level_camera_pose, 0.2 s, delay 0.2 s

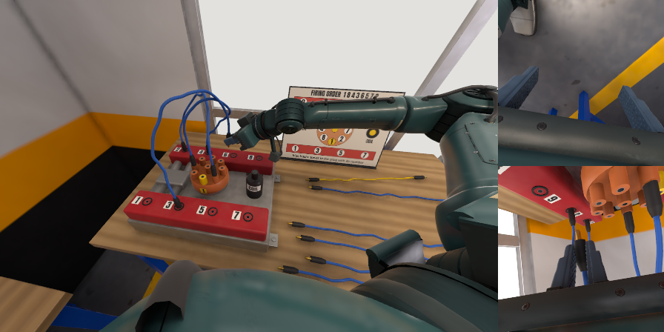R -57 289 429, -70 57 42, -49 4 -87, 15. L -361 894 -189, 2 100 0, -94 2 -33, 110. Base. Head -20 43. Camera 1319, 0 68 73, 100 0 0
R486572357430557542451504413015 L410724203502600500406502467110 B500500500 E500500

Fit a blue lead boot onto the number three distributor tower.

R464578356429567521472501404000
